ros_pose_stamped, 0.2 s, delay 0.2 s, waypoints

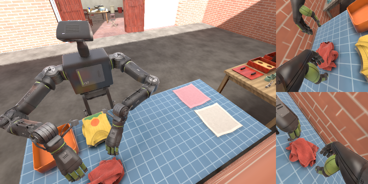R 585 -176 967, 0 0 -100, 91 41 0, 45, tips 15 17 124, 21 77 126, 4 77 125, -13 77 121, -28 79 109. L 537 -1 907, 9 7 -99, -60 80 0, 38, tips 15 -20 124, 21 -73 125, 4 -74 125, -13 -74 122, -28 -76 109. Base. Camera 872 -21 1607, -66 32 -68, 43 90 0
right_pose: {position: {x: 0.5846, y: -0.1756, z: 0.9666}, orientation: {x: 0.543, y: 0.840, z: 0.002, w: 0.001}}
right_gripper: {position: 0.0452}
right_thumb: {thumb_x: 0.0149, thumb_y: 0.0167, thumb_z: 0.1243}
right_index: {index_x: 0.0209, index_y: 0.0765, index_z: 0.1256}
right_middle: {middle_x: 0.0040, middle_y: 0.0772, middle_z: 0.1251}
right_ring: {ring_x: -0.0127, ring_y: 0.0772, ring_z: 0.1215}
right_little: {little_x: -0.0278, little_y: 0.0792, little_z: 0.1090}
left_pose: {position: {x: 0.5369, y: -0.0014, z: 0.9066}, orientation: {x: -0.313, y: 0.948, z: 0.021, w: 0.056}}
left_gripper: {position: 0.0385}
left_thumb: {thumb_x: 0.0151, thumb_y: -0.0201, thumb_z: 0.1243}
left_index: {index_x: 0.0208, index_y: -0.0733, index_z: 0.1249}
left_middle: {middle_x: 0.0038, middle_y: -0.0740, middle_z: 0.1254}
left_ring: {ring_x: -0.0128, ring_y: -0.0743, ring_z: 0.1219}
left_little: {little_x: -0.0278, little_y: -0.0764, little_z: 0.1088}
base: {forward: 0.0000, left: 0.0000, turn_left: 0.000}

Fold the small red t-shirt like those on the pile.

right_pose: {position: {x: 0.5846, y: -0.1754, z: 0.9667}, orientation: {x: 0.539, y: 0.842, z: 0.002, w: 0.001}}
right_gripper: {position: 0.0448}
right_thumb: {thumb_x: 0.0150, thumb_y: 0.0170, thumb_z: 0.1240}
right_index: {index_x: 0.0209, index_y: 0.0766, index_z: 0.1256}
right_middle: {middle_x: 0.0040, middle_y: 0.0771, middle_z: 0.1243}
right_ring: {ring_x: -0.0127, ring_y: 0.0772, ring_z: 0.1214}
right_little: {little_x: -0.0275, little_y: 0.0789, little_z: 0.1088}
left_pose: {position: {x: 0.5376, y: -0.0141, z: 0.8666}, orientation: {x: -0.180, y: 0.979, z: 0.017, w: 0.096}}
left_gripper: {position: 0.0384}
left_thumb: {thumb_x: 0.0153, thumb_y: -0.0202, thumb_z: 0.1244}
left_index: {index_x: 0.0208, index_y: -0.0730, index_z: 0.1247}
left_middle: {middle_x: 0.0037, middle_y: -0.0736, middle_z: 0.1247}
left_ring: {ring_x: -0.0128, ring_y: -0.0742, ring_z: 0.1218}
left_little: {little_x: -0.0279, little_y: -0.0762, little_z: 0.1088}
base: {forward: -0.0003, left: -0.0001, turn_left: 0.000}
